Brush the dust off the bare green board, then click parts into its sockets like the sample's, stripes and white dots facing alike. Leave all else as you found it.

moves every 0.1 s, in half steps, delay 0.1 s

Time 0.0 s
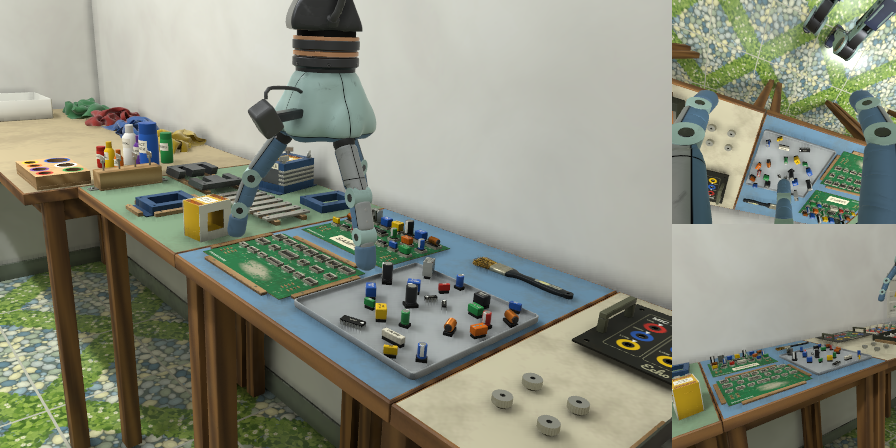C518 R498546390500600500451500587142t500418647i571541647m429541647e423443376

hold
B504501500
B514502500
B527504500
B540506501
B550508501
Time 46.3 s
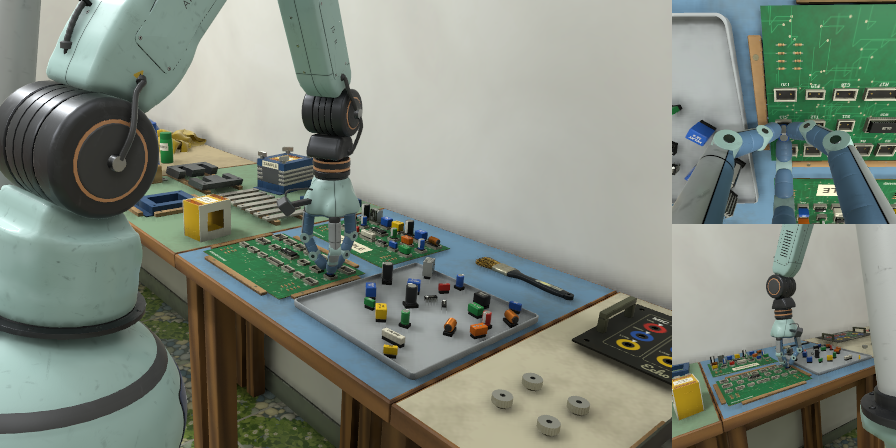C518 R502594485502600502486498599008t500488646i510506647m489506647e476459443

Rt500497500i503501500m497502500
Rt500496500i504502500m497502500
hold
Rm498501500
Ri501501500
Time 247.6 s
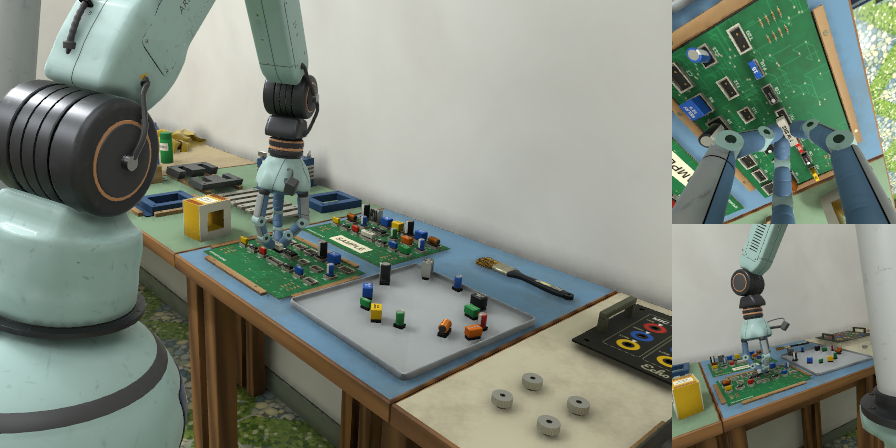C518 R478592501492600494405495531006t500490645i513508647m493501645e468462454

hold
hold
hold
R498504498496498501500i488492493m510498495
R498506498494498501500
R500508500
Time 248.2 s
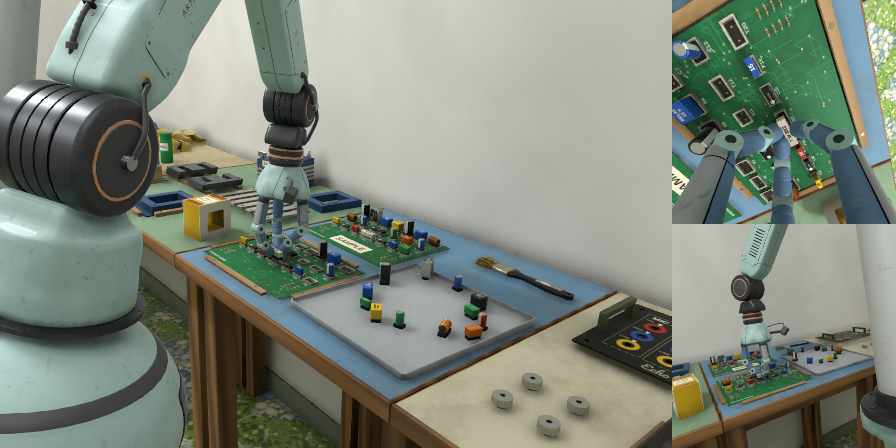C518 R478594501492599492405495530006t500490645i513508647m493502645e469464455

R500508500498500500500
R500506500
R500504500
R500504500
hold
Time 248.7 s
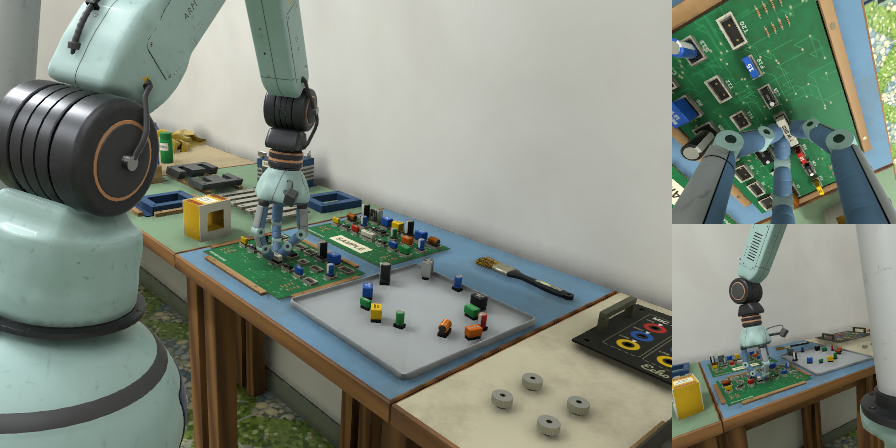C518 R478596501492599491405495530006t500490645i514507647m493502645e469465456

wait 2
Rt500503499i494496497m505499498
Rt500501500i499500500m501500500
Rt500498500i502501500m498501500
R500500500t500496500i503502500m496502500
Rt500491500i506503499m491506500
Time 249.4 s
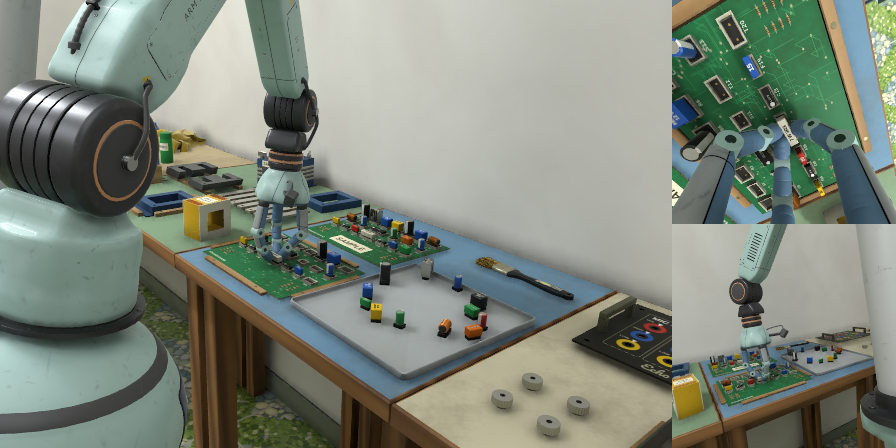C518 R478596501492599491405495530009t500489646i515509648m491502646e469465456

Rt500491501i505503499m490508501
Rt500495501i501501500m494506501
Ri499499500
Ri498499500
hold
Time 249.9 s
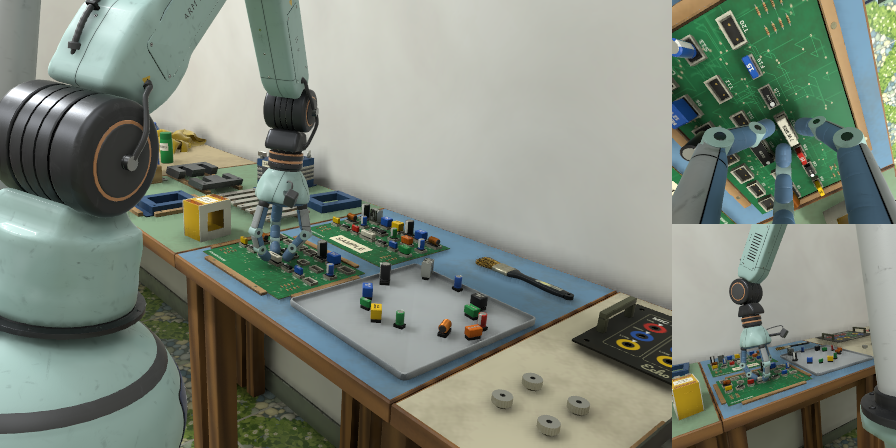C518 R478596501492599491405495530024t500480647i518510647m483509646e469465456

R500494500t500499500
R500486500
R500482500
R500480500
R500482498t500505500i495497500m504498500
R497488496504502497500
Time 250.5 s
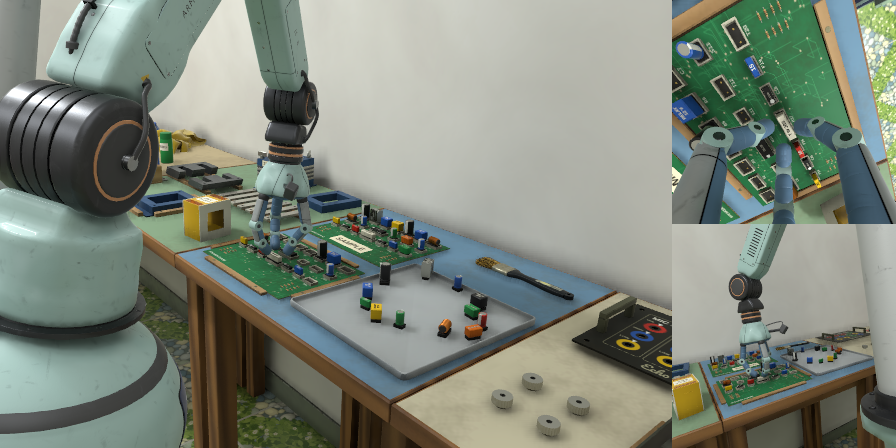C518 R478592501492599491405495530024t500480647i518510647m483509646e468462454

R495494495507506493500t500505500i495497500m504498500
R491498494510508490500t500505500i495497500m504498500
R490500492510508490500t500505500i495497500m504498500
R493500493507506493500t500505500i495497500m504498500
R497504496505504495500t500505500i494497499m504498500
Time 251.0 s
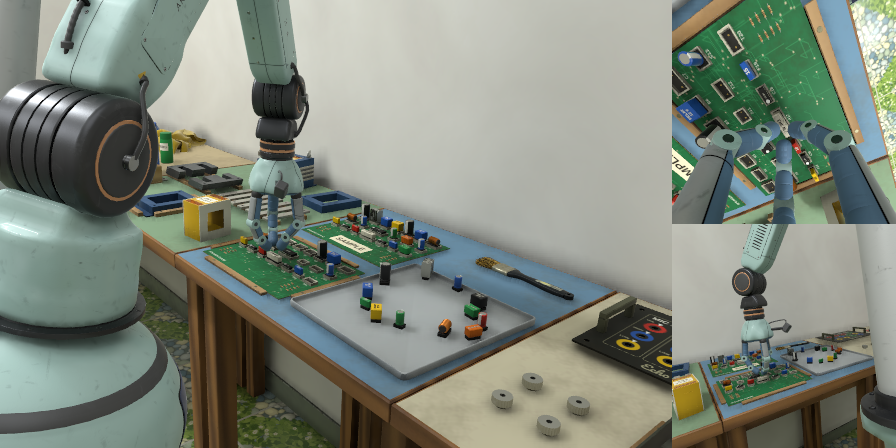C518 R476591499498600499407499536008t500488647i510506647m489506647e466458450

R500508498t500505500i494497499m504498500
R500512500t500505500m504498500
R500512500t500505500m505497500
R500514500t500503498i497498498m503498498
R500518498t500506497i493495496m506496496
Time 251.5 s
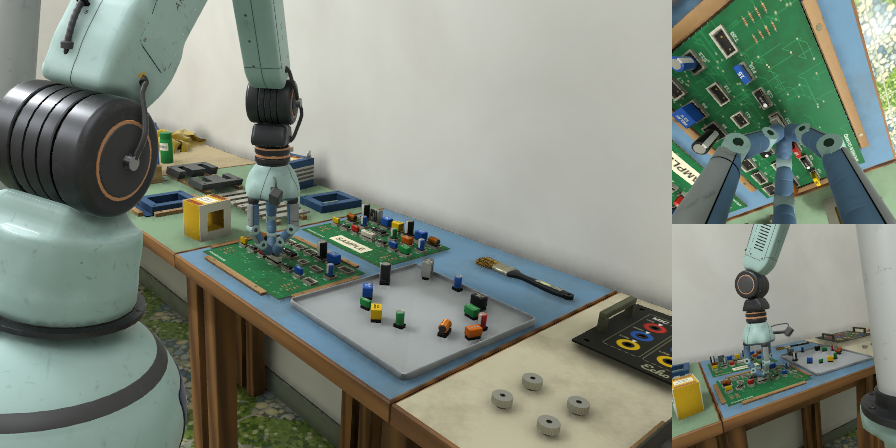C518 R476593499500600501407500537000t500493648i507505648m493505648e466459451

R500524498t500520488i475485482m523486483
R500530498t500532476i462477461m537478463
R498534498t500538466i457474444m542475447
R496536501t500537467i457474445m541475449
R494536501t500536468
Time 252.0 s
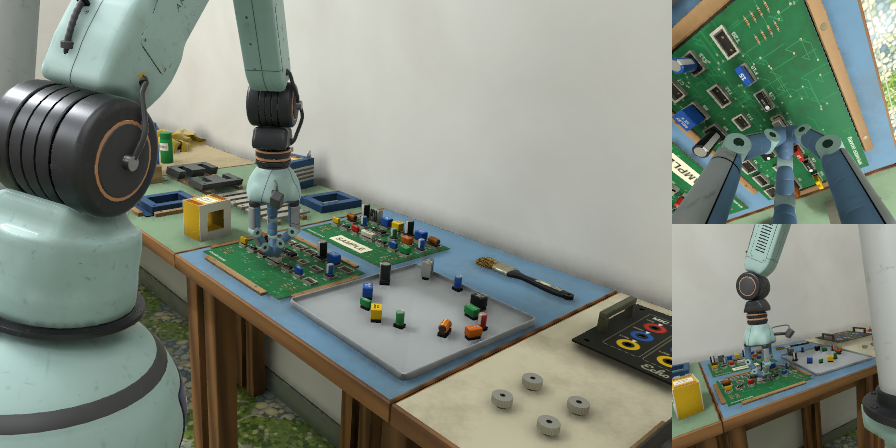C518 R477594499501600501407500537000t500497645i504505647m495505645e466460452

hold
hold
R494522501t500532473i460475452m538476457
R496506501t500517487i475483476m524484479
R501480496498498502500t500498499i498497495m502497497
R514454487t500491502i507502500m494503502
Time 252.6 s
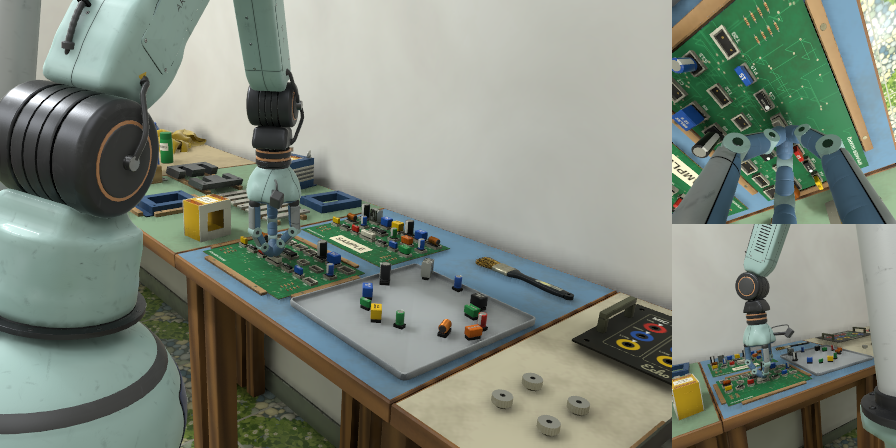C518 R477592499500600500407500536000t500494645i505503646m494503645e466459450

R542450472500494500500t500486501i512507500m488507501
R566464460500490500500i510506501
R581482451500490500500
R584494446500490500500
R589498443500488500500
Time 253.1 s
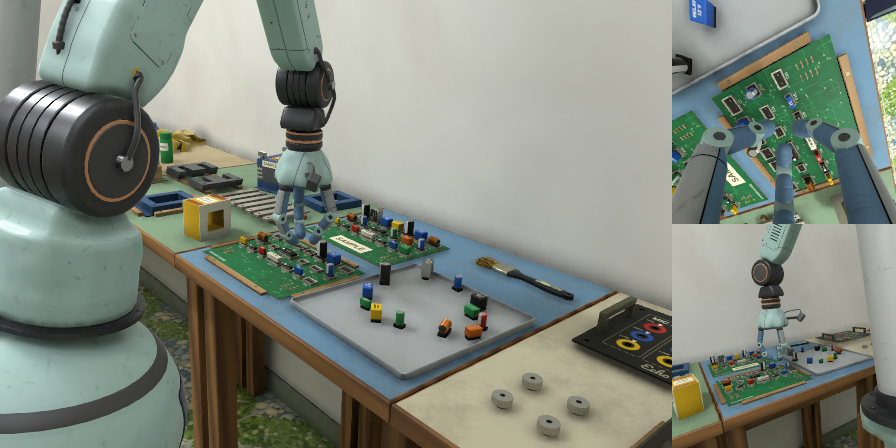C518 R494584488500600501404500529023t500480646i517510646m483510646e470454439

R590498445498488500500
R590500445498488498500
R588502446500488498500
R589500443500488498500
R589500443500488498500
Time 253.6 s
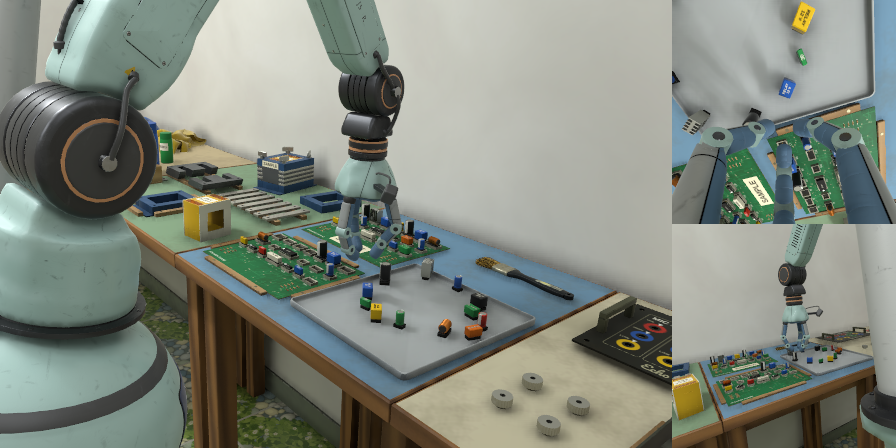C518 R519584473500600501402500518024t500480646i517510647m482510646e480455433

R591500443500488500500
R588502444500488500500
R588502444500488498500
R584504448498488498500
R577510454498490498500
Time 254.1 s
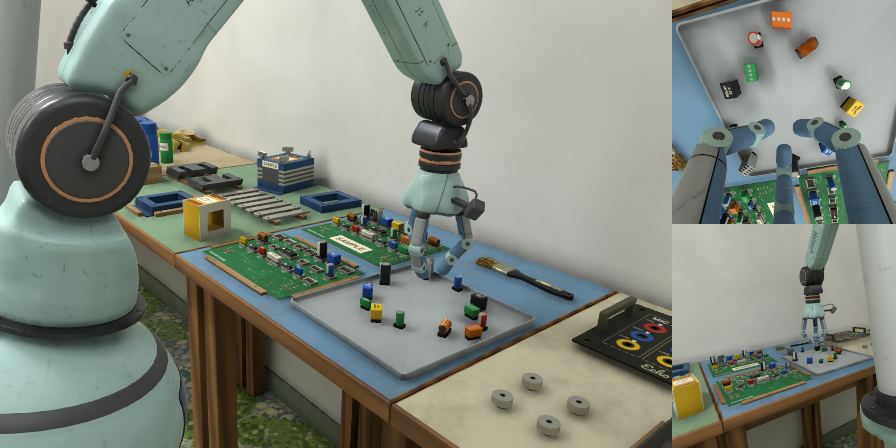C518 R543584458499600501400499506024t500480646i517510647m482510646e490460428

R566518460500492498500
R544522472500494498500
R522524484500496498500
R507514495
hold
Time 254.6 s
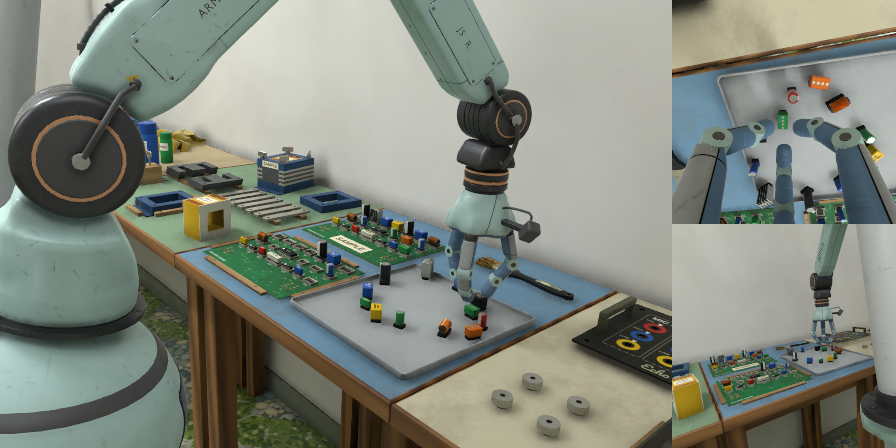C518 R554589452500600501400500501024t500480646i517510647m482510646e498466427

hold
hold
R500512502
R501524504
R500528502
R500526500
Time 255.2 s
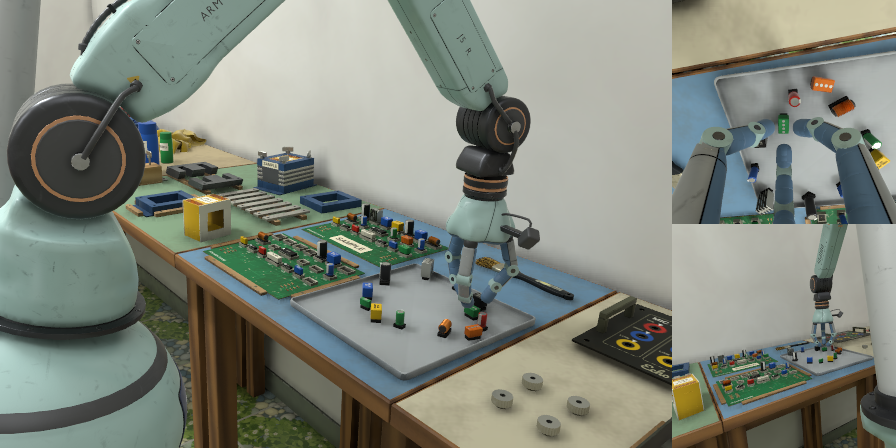C518 R554592452500600500400500501024t500480646i517510647m482510646e499468428

R500518500
R500506500
hold
Rt500504500i496498500m503498500
hold
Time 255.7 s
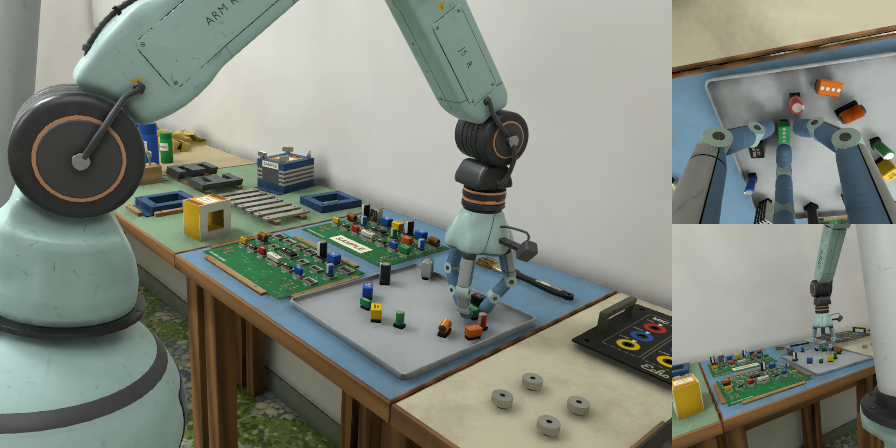C518 R554595452501600500400501501023t500481646i516510647m483510646e500469428

Rt500504500i496497500m504498500
Rt500504500i496497500m504498500
Rt500504500i496497500m504498500
Rt500499500i500500499m504498500
Rt500502499i496498498m502499499
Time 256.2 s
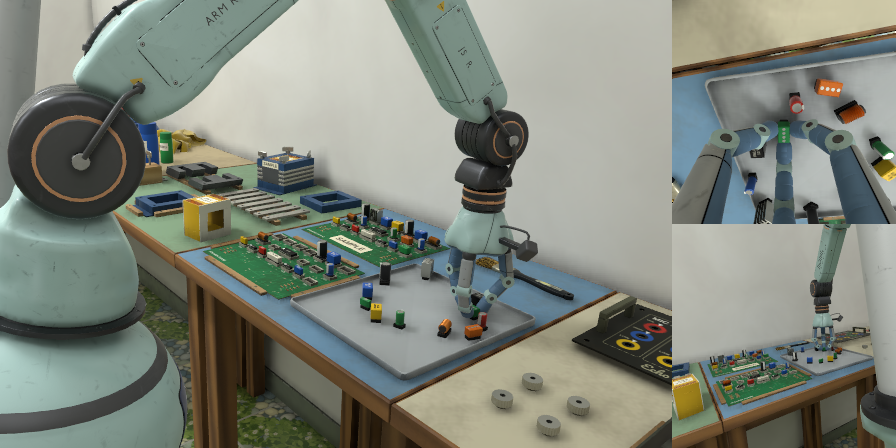C518 R554595452501600500400501501014t500484647i513508647m487508647e500469428

Rt500506497i492495495m506497496
Rt500509496i489494495m508495495
Rt500507497i492495496m506496497
hold
Ri493494496
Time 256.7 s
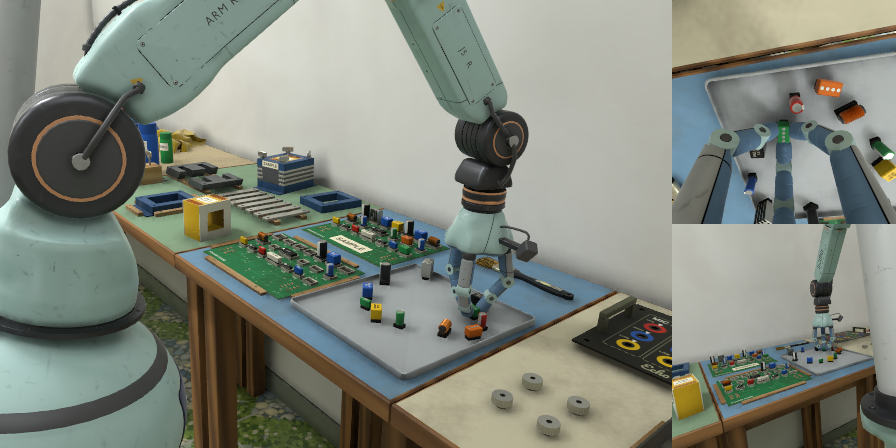C518 R554595452501600500400501501012t500485646i511507646m488507646e500469428

R500502500
hold
hold
R500498500
R500494500
